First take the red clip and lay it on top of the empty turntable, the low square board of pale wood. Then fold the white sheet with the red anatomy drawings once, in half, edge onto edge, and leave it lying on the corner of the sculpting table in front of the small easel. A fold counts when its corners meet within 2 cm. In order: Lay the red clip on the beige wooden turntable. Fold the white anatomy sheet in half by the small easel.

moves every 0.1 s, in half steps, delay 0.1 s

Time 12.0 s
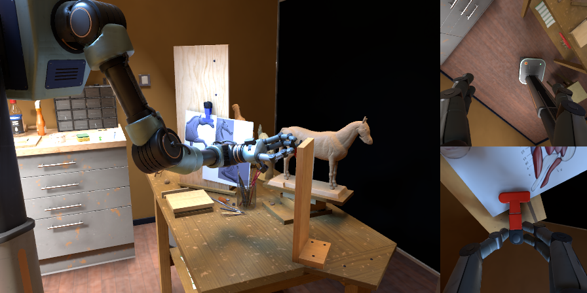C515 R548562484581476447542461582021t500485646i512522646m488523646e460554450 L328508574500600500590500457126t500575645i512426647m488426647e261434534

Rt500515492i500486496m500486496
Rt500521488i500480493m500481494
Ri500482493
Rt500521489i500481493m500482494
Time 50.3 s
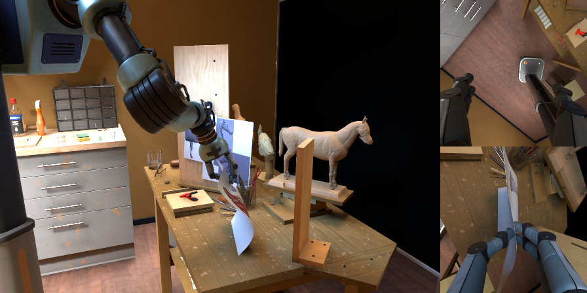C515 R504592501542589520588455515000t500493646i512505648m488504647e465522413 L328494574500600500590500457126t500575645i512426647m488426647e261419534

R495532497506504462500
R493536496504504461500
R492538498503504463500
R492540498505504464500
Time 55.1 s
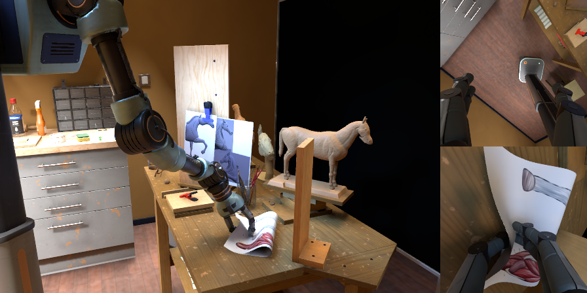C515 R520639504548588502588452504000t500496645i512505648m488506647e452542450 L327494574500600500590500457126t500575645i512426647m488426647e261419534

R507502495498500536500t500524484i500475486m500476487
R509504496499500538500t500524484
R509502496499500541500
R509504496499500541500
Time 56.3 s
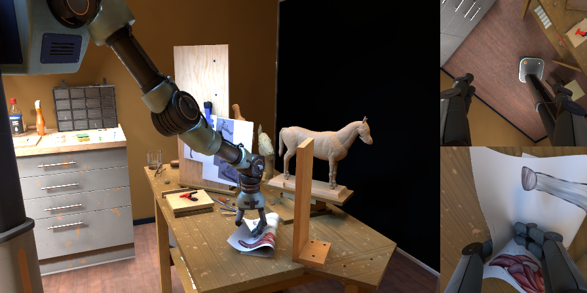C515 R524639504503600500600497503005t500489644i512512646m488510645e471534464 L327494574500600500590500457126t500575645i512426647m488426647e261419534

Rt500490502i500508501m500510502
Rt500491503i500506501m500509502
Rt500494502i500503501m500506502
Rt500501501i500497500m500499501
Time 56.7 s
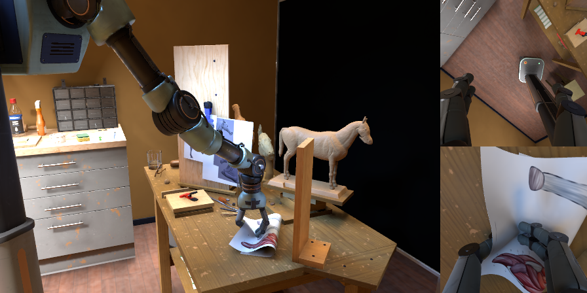C515 R524639504504600500600496503012t500486644i512516646m488514645e471534464 L327494574500600500590500457126t500575645i512426647m488426647e261419534

Rt500507498i500492498m500494499
Rt500512495i500488496m500490497
Rt500510496i500490497m500492497
Rt500506498i500495499m500497499
R498504496t500500501i500499501m500500501
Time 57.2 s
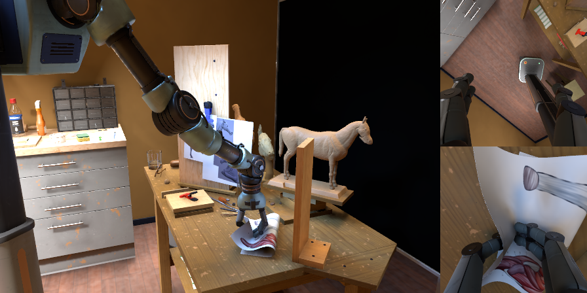C515 R524640504504600500600496503000t500494641i512508643m488507643e471534465 L327494574500600500590500457126t500575645i512426647m488426647e261419534

Rt500498502i500502502m500502502
Rt500497502m500503502
Rt500496502i500503502
Rt500496502m500503502
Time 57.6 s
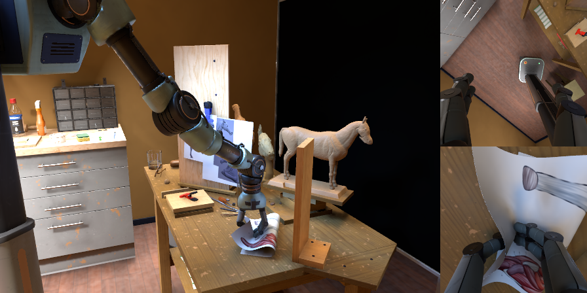C515 R524639504504600500600496503000t500493642i512508644m488507644e471534465 L327494574500600500590500457126t500575645i512426647m488426647e261419534

hold
R499504497t500494503i500505502m500506502
R502504497t500488503i500510502m500511502
R504504498t500485503i500513502m500515502
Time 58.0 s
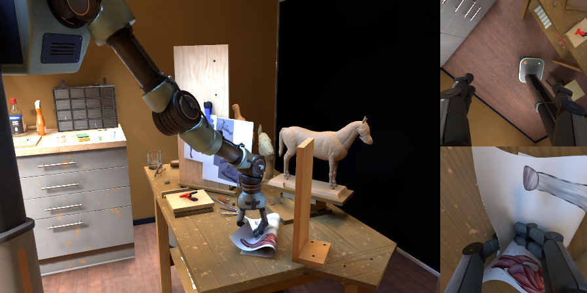C515 R525639504504600500600496503002t500491643i512511645m488509645e472534465 L327494574500600500590500457126t500575645i512426647m488426647e261419534

R502506497501500503500t500485503i500512502m500514502
R502506497t500484503i500511502m500513502
R502506497499498502500t500485502i500509501m500512502
R500506496499498502500t500485502i500508501m500512502
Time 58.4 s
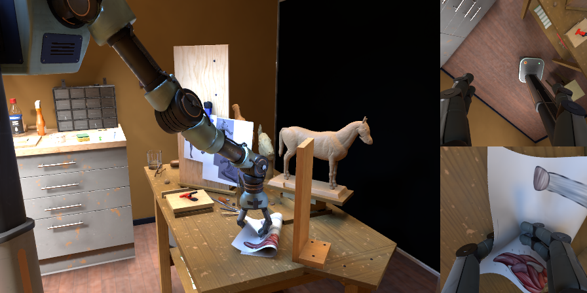C515 R526639504503600500600497503023t500481644i512522646m488519645e473533467 L327494574500600500590500457126t500575645i512426647m488426647e261419534

Rt500487503i500506501m500511502
R498508496t500491503m500507502
Rt500501501i500497500m500499501
Rt500508499i500491499m500493499
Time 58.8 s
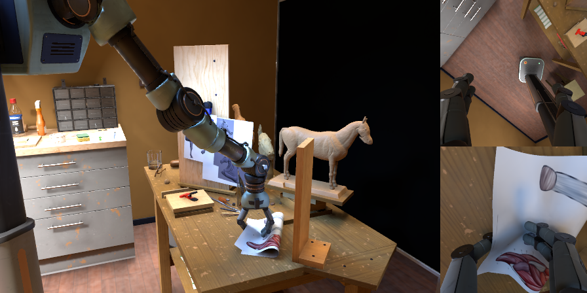C515 R527639504503600500600497503030t500477644i512526646m488523646e474532468 L327494574500600500590500457126t500575645i512426647m488426647e261419534

Rt500514496i500487497m500488497
Rt500512496m500491497
Rt500507498i500494499m500496499
Rt500500501i500499501m500500501
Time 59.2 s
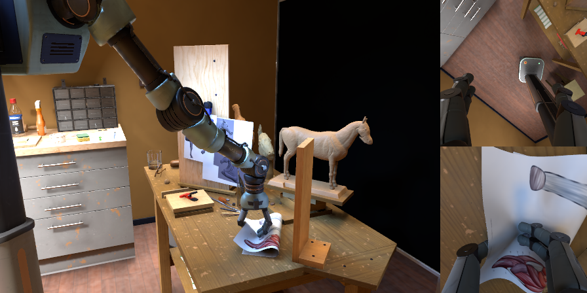C515 R526640504503600500600497504008t500488641i512514643m488512643e473532468 L327494574500600500590500457126t500575645i512426647m488426647e261419534

Rt500497502
R494502494t500496503i500502502m500503502
R486504492i500503502
R476504486t500496503m500503502
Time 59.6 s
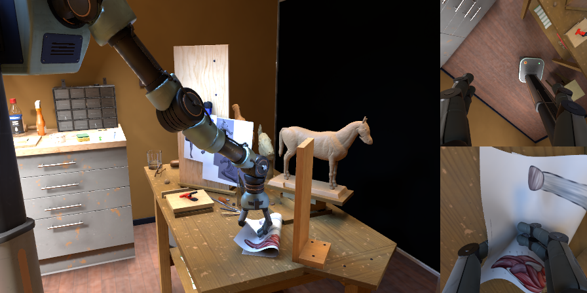C515 R526639504503600500600497504008t500488643i512515645m488513644e473533467 L327494574500600500590500457126t500575645i512426647m488426647e261419534

R464504479
R456506472
R451506469
R451506472
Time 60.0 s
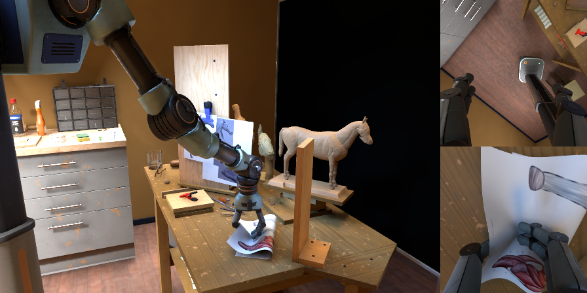C515 R519639500503600500600497504009t500489643i512515645m488513645e468536456 L328494574500600500590500457126t500575645i512426647m488426647e261419534

R458506476
R467506481
R479506488i500501501
hold
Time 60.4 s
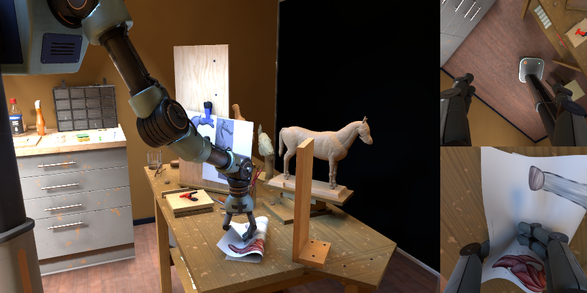C515 R513639497503600500600497504009t500489643i512515645m488513645e464537449 L327494574500600500590500457126t500575645i512426647m488426647e261419534

R494506494t500494502
hold
R492506493
R486506488
R477506480
R466506471
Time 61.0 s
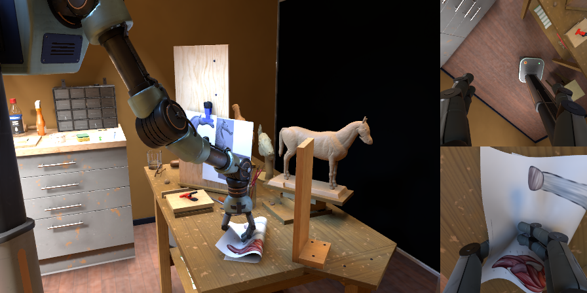C515 R512639496503600500600497504009t500488643i512515645m488513645e464538447 L328494574500600500590500457126t500575645i512426647m488426647e261419534

R458506464
R457506462
R459506463
R464506470
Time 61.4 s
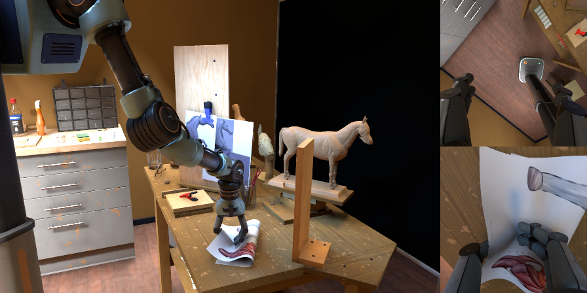C515 R504639490503600500600497504009t500488643i512515645m488513645e460537438 L327494574500600500590500457126t500575645i512426647m488426647e261419534

R472506477498500503500
R484506484498500511500
R497504489499500518500i500502501
R500502493498500520500t500494502i500504502m500505502
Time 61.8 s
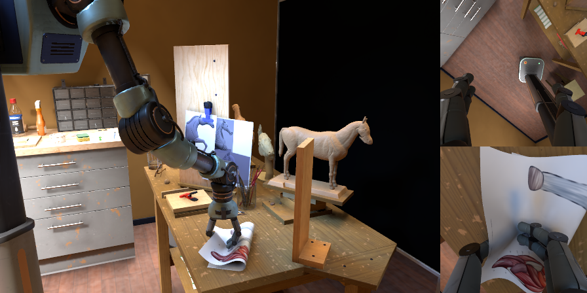C515 R500639487499600500600501504011t500486644i512515645m488513645e460537436 L327494574500600500590500457126t500575645i512426647m488426647e261419534

R497502494498500520500t500495501i500505502m500506502
R495500493498500520500t500488501i500513502m500514502
R494500494499500518500t500496500i500506501m500508501
R496500495500500516500t500489500i500515501m500517501
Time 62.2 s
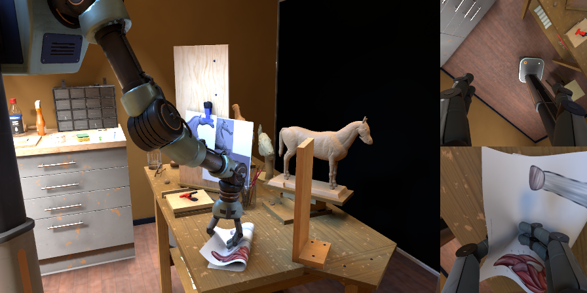C515 R500638487486599499599514503025t500476646i512519645m488518646e464536439 L327494574500600500590500457126t500575645i512426647m488426647e261419534

R496500495498500515500t500495499i500510501m500512501
R496500495499498513500t500488499i500518501m500520501
R498500496499498513500t500496500i500514502m500516502
R499500495499500513500t500494500i500519501m500521500
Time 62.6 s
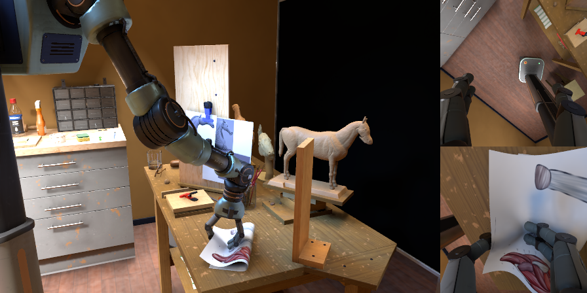C515 R499638487477597499597523504045t500466645i512529645m488528645e466535442 L327494574500600500590500457126t500575645i512426647m488426647e261419534

R499500495499500513500i500517501m500520500
R499500495499500513500t500495500i500519501m500521500
R498502496499500513500t500496500i500517500m500519500
R498502496498500515500t500495500i500517500m500519500
